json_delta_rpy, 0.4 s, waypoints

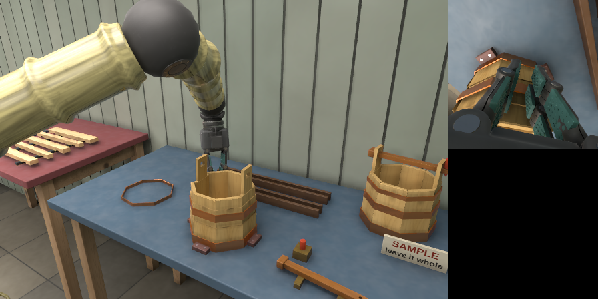R 778 -160 116, -10 -22 -97, 91 -42 0, 19. Camera 273 -903 563, 54 75 -37, 80 -59 -3

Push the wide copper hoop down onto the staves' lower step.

{"arm": {"position": {"x": -0.1, "y": -0.9, "z": -13.1}, "rotation": {"roll": 0.1, "pitch": -0.1, "yaw": 0.0}}}
